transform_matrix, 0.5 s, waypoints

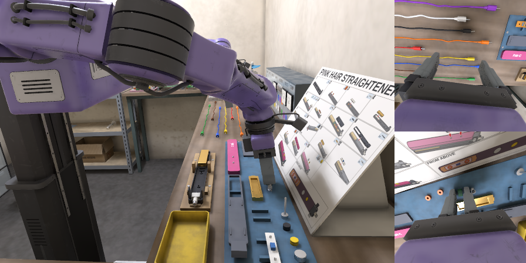R 531 -80 27, 16 -2 -99, -12 -99 0, 20. L 456 385 121, 16 -2 -99, -15 -99 0, 94. Base. Camera 423 -661 348, -10 94 -32, 99 9 -7
right matrix: 0.981 -0.119 0.156 0.531 -0.117 -0.993 -0.021 -0.080 0.158 0.002 -0.988 0.027; gripper: 0.020
left matrix: 0.976 -0.152 0.157 0.456 -0.150 -0.988 -0.021 0.385 0.159 -0.003 -0.987 0.121; gripper: 0.094
base: 0.000 0.000 0.000

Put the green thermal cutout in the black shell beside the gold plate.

right matrix: 0.981 -0.118 0.157 0.531 -0.116 -0.993 -0.020 -0.080 0.158 0.002 -0.987 0.024; gripper: 0.017
left matrix: 0.976 -0.152 0.157 0.456 -0.150 -0.988 -0.021 0.386 0.159 -0.003 -0.987 0.121
